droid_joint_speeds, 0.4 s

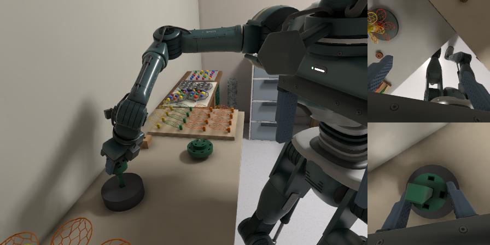R joints 94 25 -115 86 67 -79 -62, 565 -194 110, 32 -38 -87, -77 -64 0, 55. L joints -10 133 32 127 134 -77 48, 312 236 345, 0 0 -100, -1 -100 0, 110. Torso joints 436. Base. Camera 512 404 518, -23 -86 -46, -95 30 -9

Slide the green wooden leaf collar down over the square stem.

[-0.07, -0.03, -0.02, -0.05, -0.05, 0.04, 0.03, 0.55, 0.00, 0.00, 0.00, 0.00, 0.00, 0.00, 0.00, 0.00, 0.000, 0.000, 0.000, 0.000]
